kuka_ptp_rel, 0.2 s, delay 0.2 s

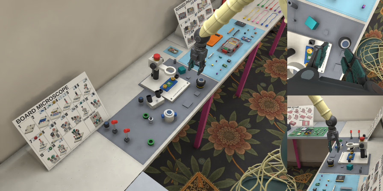R joints 147 10 -22 116 8 -29 88, 616 -460 139, 0 -1 -100, -88 47 -1, 50. Torso joints 577. Camera 677 793 1204, 13 -67 -73, -98 -20 0

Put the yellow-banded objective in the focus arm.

PTP_REL {A1 -0.65, A2 1.07, A3 0.22, A4 1.24, A5 -2.00, A6 2.11, A7 -3.03}
